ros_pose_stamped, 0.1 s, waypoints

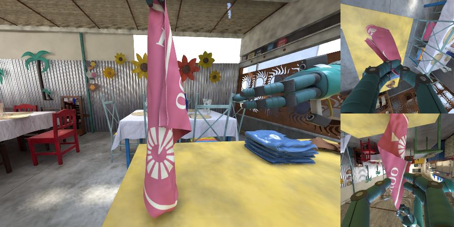R 438 -155 1090, 17 96 -24, -99 17 -1, 26, tips 0 -22 145, 12 21 146, -12 21 146. L 467 32 1294, 44 -21 -88, 90 15 41, 0, tips 0 3 146, 12 -1 146, -12 -4 147. Base. Head 0 10. Camera 201 0 1098, 98 0 -17, 0 -100 0
right_pose: {position: {x: 0.4382, y: -0.1553, z: 1.0896}, orientation: {x: -0.508, y: 0.600, z: 0.396, w: 0.474}}
right_gripper: {position: 0.0257}
right_thumb: {thumb_x: 0.0000, thumb_y: -0.0217, thumb_z: 0.1450}
right_index: {index_x: 0.0115, index_y: 0.0213, index_z: 0.1462}
right_middle: {middle_x: -0.0115, middle_y: 0.0208, middle_z: 0.1461}
left_pose: {position: {x: 0.4670, y: 0.0324, z: 1.2942}, orientation: {x: 0.649, y: 0.718, z: 0.073, w: 0.239}}
left_gripper: {position: 0.0000}
left_thumb: {thumb_x: 0.0000, thumb_y: 0.0031, thumb_z: 0.1460}
left_index: {index_x: 0.0115, index_y: -0.0014, index_z: 0.1465}
left_middle: {middle_x: -0.0115, middle_y: -0.0044, middle_z: 0.1471}
base: {forward: 0.0000, left: 0.0000, turn_left: 0.000}
head: {pan: 0.000, tilt: 0.175}

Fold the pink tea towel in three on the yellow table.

right_pose: {position: {x: 0.4382, y: -0.1493, z: 1.0916}, orientation: {x: -0.506, y: 0.601, z: 0.395, w: 0.475}}
right_gripper: {position: 0.0052}
right_thumb: {thumb_x: 0.0000, thumb_y: -0.0074, thumb_z: 0.1405}
right_index: {index_x: 0.0115, index_y: 0.0107, index_z: 0.1429}
right_middle: {middle_x: -0.0115, middle_y: 0.0104, middle_z: 0.1428}
left_pose: {position: {x: 0.4690, y: 0.0324, z: 1.2982}, orientation: {x: 0.608, y: 0.754, z: 0.087, w: 0.233}}
left_thumb: {thumb_x: 0.0000, thumb_y: -0.0235, thumb_z: 0.1289}
left_index: {index_x: 0.0115, index_y: 0.0187, index_z: 0.1354}
left_middle: {middle_x: -0.0115, middle_y: 0.0159, middle_z: 0.1360}
base: {forward: 0.0002, left: 0.0001, turn_left: 0.000}
head: {pan: 0.000, tilt: 0.181}
